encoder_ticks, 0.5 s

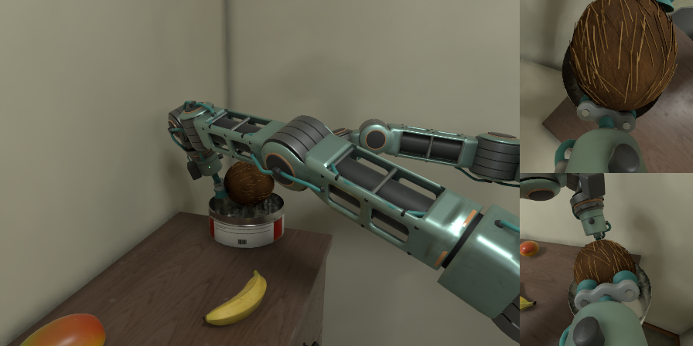R joints 93 -16 97 38 26 -15 75, 683 296 948, 31 90 -31, 95 -29 11, 40. L joints 113 24 14 29 -10 -90 67, 710 396 907, 0 -38 -92, -96 27 -11, 40. Torso joints 486. Camera -158 715 1270, 85 -41 -33, -43 -90 0
3107,1871,3155,2479,2343,1875,2899,40,3331,2319,2202,2377,1939,1025,2810,40,486

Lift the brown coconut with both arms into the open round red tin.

3036,1849,3122,2450,2286,1871,2864,40,3315,2323,2182,2458,1923,1123,2796,40,486
